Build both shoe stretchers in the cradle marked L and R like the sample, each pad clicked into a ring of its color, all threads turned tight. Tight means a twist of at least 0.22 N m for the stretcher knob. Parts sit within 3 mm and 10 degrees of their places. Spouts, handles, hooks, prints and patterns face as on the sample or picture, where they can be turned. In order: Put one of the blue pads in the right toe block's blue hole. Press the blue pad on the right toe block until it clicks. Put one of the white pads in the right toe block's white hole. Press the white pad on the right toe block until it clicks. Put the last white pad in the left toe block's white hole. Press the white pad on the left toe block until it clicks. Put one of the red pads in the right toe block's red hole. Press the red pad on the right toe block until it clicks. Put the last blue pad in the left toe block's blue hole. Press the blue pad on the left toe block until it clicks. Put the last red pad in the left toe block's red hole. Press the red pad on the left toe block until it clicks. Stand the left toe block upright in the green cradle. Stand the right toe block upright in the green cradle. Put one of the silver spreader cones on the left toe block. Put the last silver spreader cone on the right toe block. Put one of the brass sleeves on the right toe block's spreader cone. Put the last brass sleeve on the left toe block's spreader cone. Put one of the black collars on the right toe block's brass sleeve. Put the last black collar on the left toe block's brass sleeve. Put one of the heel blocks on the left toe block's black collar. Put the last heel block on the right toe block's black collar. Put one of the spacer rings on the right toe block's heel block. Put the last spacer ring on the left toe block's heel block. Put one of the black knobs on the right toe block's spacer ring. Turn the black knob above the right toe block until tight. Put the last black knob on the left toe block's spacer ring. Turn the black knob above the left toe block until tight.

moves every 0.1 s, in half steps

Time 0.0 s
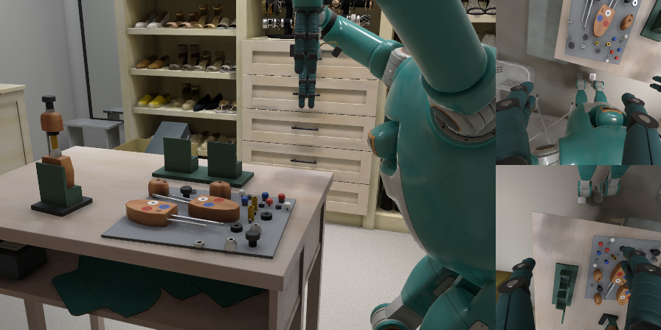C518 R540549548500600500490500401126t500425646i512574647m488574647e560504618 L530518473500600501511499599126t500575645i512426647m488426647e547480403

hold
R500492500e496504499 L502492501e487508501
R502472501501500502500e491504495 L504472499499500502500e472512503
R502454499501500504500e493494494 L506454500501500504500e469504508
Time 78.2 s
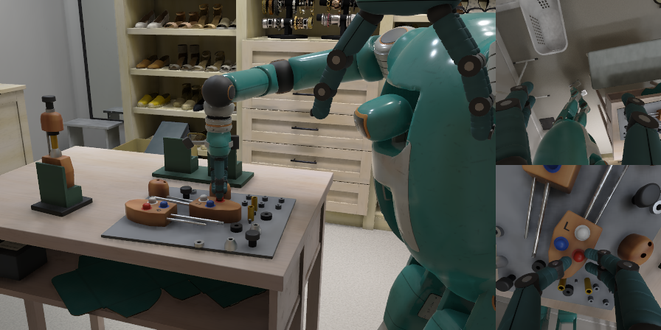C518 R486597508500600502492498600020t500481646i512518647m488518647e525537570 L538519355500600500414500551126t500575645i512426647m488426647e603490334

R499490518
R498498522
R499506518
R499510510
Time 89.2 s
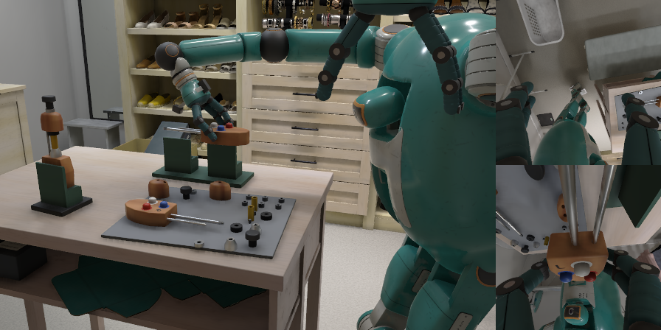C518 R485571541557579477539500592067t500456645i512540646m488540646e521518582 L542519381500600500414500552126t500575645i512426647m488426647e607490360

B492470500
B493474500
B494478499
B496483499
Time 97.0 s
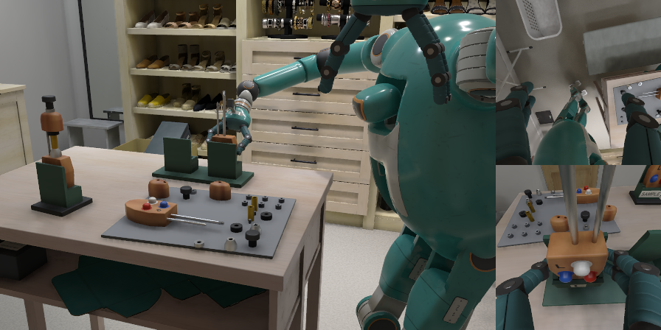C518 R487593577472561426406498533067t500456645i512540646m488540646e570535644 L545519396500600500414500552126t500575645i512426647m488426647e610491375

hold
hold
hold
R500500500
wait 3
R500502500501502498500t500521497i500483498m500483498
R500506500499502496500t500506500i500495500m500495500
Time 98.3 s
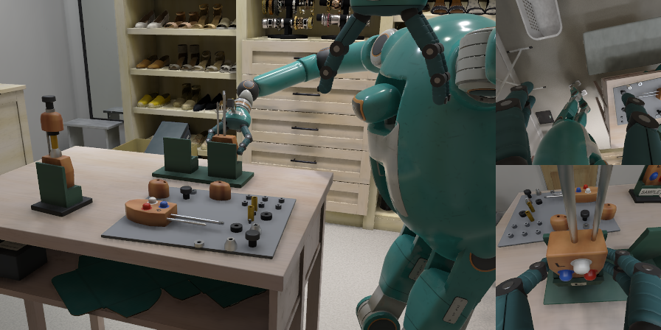C518 R487593577473562426406499534072t500453645i512542646m488543647e570534644 L545519396500600500414500552126t500575645i512426647m488426647e610491375

R505464518t500491500i500510500m500510500
R508452523t500493500
R509436521505498504500t500497500
R505422512512494509500i500502500m500502500
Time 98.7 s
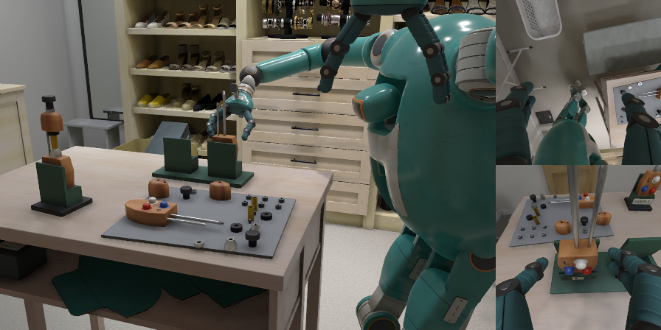C518 R489582582472562427406496533089t500446645i512551647m488552647e574527646 L545519397500600500414500552126t500575645i512426647m488426647e610491375

R499410498521488520500t500501500
R493408479530484527500
R483414458535482530500
R475428439537480531500
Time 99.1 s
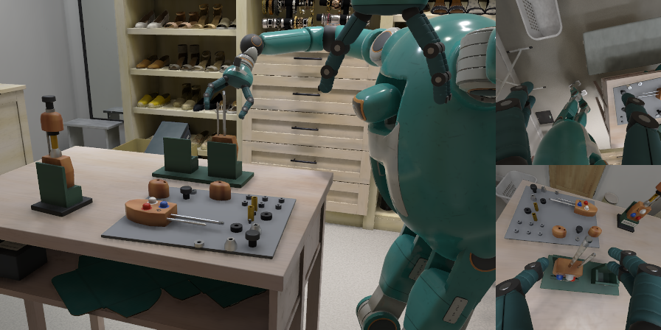C518 R486561576466573440406469516088t500447645i512552647m488552647e573515646 L545519396500600500414500552126t500575645i512426647m488426647e610491375

R467450425538478529500
R461470415538478527500
R459490408538478527500e407514446
R459504408539476525500
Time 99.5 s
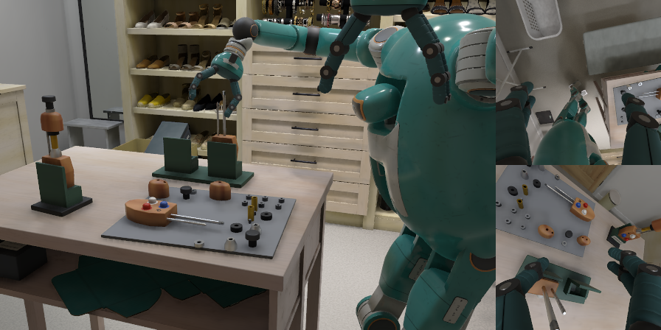C518 R478556560461580454413452491088t500447645i512552647m488552647e555517637 L545519396500600500414500552126t500575645i512426647m488426647e610491375

R461516408541476524500
R460526410541476524500
R462534413542476522500
R462540413542474520500
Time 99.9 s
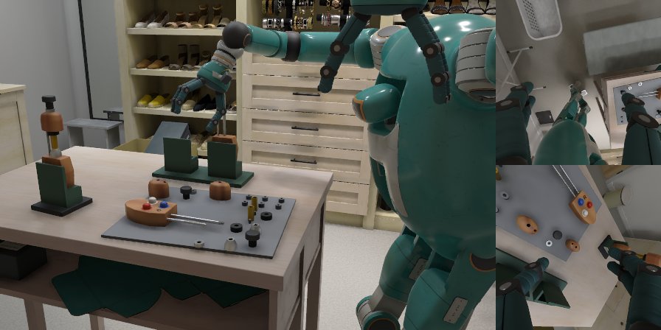C518 R467562538454585475428447455088t500447645i512552647m488552647e535521618 L545519396500600500414500552126t500575645i512426647m488426647e610491375

R463544415543474518500
R464550418543474516500
R466554420544474514500
R467556423544476512500e466502383
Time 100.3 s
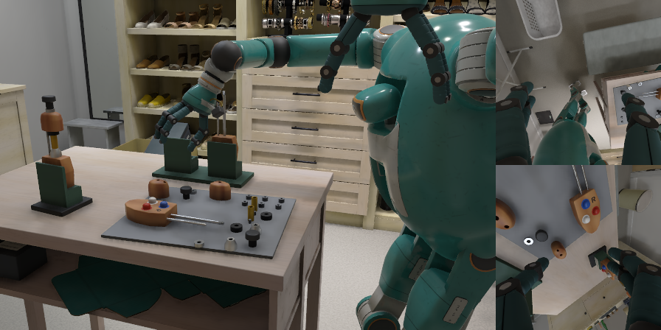C518 R459574521448585494445461426088t500447645i512552647m488552647e523523594 L545519396500600500414500552126t500575645i512426647m488426647e610491375

R469560425545476510500e475504379
R468562427543474508500e485512374
R471568432544476506500e497520375
R473562439540478505500
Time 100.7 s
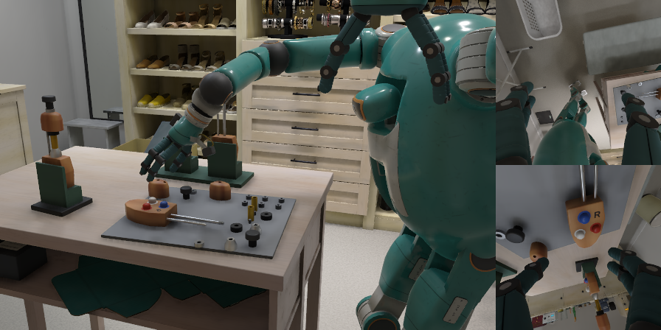C518 R452587506443581512462488408088t500447645i512552647m488552647e519525567 L545519396500600500414500552126t500575645i512426647m488426647e610490375

R482552453532482503500
R488538470522488502500
R492524485512494501500
R497514495
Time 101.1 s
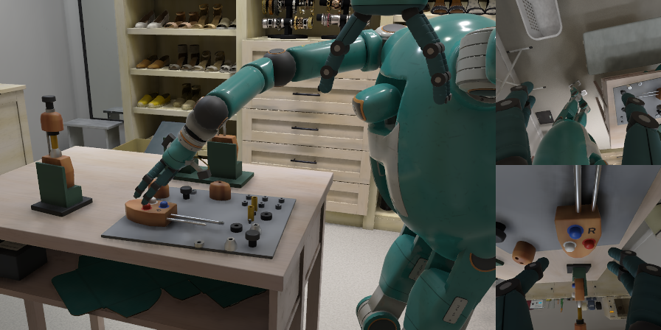C518 R449594500441579520470502405088t500447645i512552647m488552647e522530550 L545519396500600500414500552126t500575645i512426647m488426647e610491375

R498506499502498501500
R500504500
hold
hold
hold
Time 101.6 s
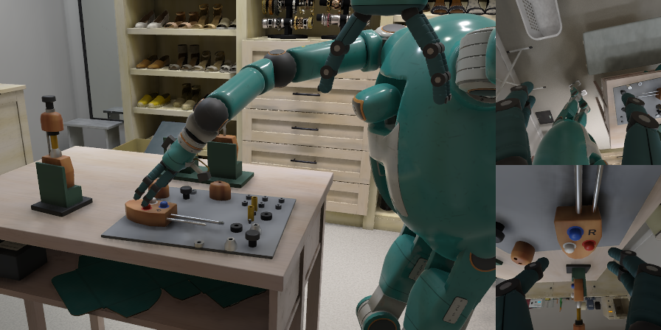C518 R449595500441578520471503404088t500447645i512552647m488552647e522530549 L545519396500600500414500552126t500575645i512426647m488426647e610491375

R501510498498502499500
R501520496
R502534494501502498500
R501542498
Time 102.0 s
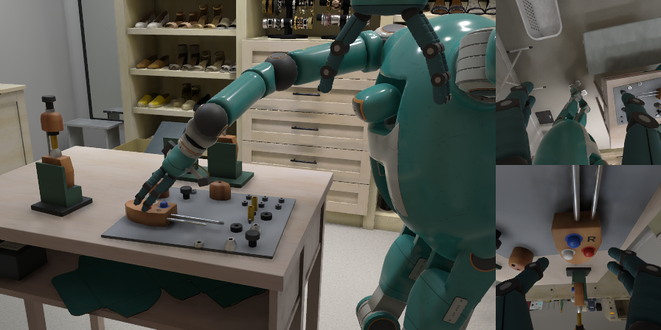C518 R449598499442579520470502405088t500447645i512552647m488552647e523533547 L545519396500600500414500552126t500575645i512426647m488426647e610491375

R500540500
R500532500
R500524500
R500516500
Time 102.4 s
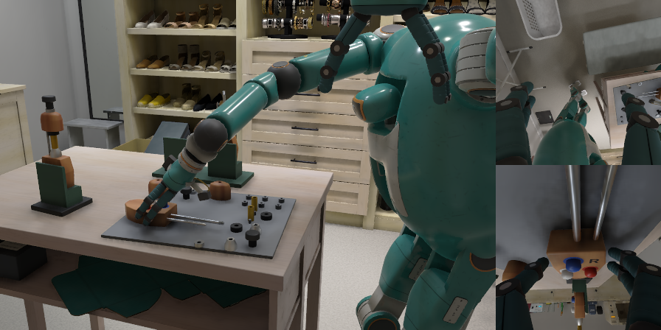C518 R449606499442579521469503405088t500447645i512552647m488552647e525537544 L545519396500600500414500552126t500575645i512426647m488426647e610491375

R500508500
hold
hold
Rt500504500i500496500m500496500
Rt500505500i500495500m500495500
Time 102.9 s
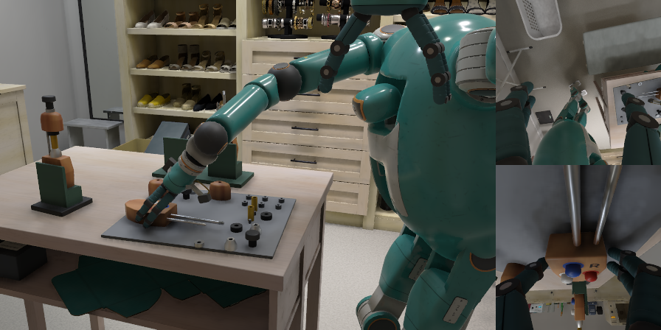C518 R449607499442579521469503405085t500448645i512550647m488550647e525538544 L545519396500600500414500552126t500575645i512426647m488426647e610491375

Ri500495500m500495500
Rt500503500i500495500m500495500
Ri500495500m500495500
Rt500502500i500495500m500495500
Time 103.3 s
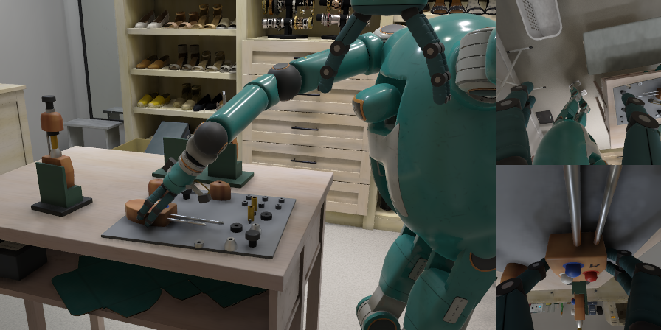C518 R449607499442579521469503405076t500452645i512545647m488545647e525538544 L545519396500600500414500552126t500575645i512426647m488426647e610491375

Rt500503500i500495500m500495500
Rt500503500i500501500m500495500
Rt500499500m500495500
Rm500499500
Rt500510499i500491499m500493499
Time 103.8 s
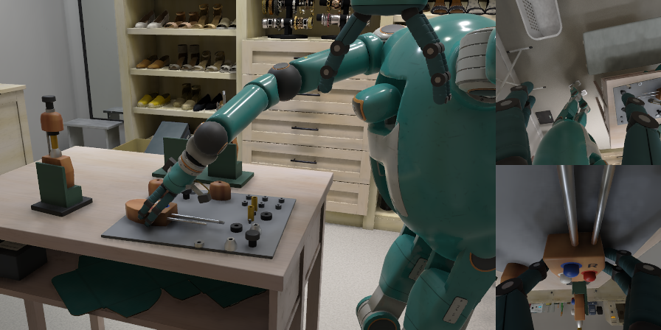C518 R449607499442579521469503405073t500452645i512545647m488541647e525538544 L545519396500600500414500552126t500575645i512426647m488426647e610491375

Rt500522498i500482498m500485498
Rt500530495i500477497m500478496
Rm500478496
Rt500530494i500476496m500476495
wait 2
R500490500
R499476502498502501500
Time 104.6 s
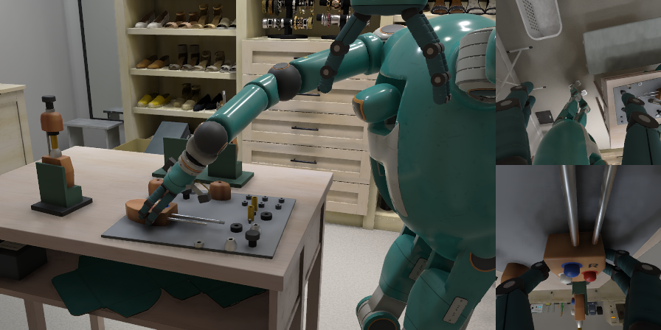C518 R449607499442579521469503405067t500456645i512541646m488539646e525538544 L545519396500600500414500552126t500575645i512426647m488426647e610491375

R496454514485508500500
R498436529471514498500e472460579
R501426550461520498500e471456612
R502428567455524496500
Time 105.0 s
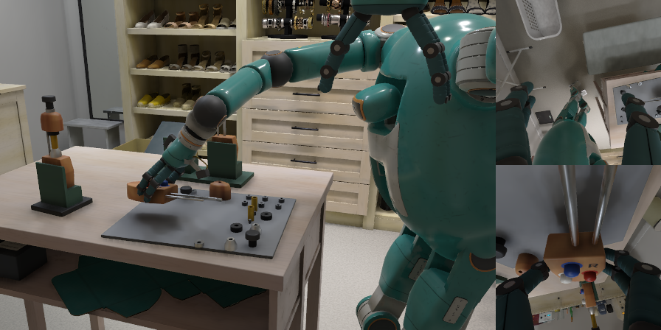C518 R449596503443581513462488408067t500456645i512541646m488539646e520530561 L545519396500600500414500552126t500575645i512426647m488426647e610490375

R503434580453526491500
R503434586453526491500
R504440590453528489500
R504446592454528487500
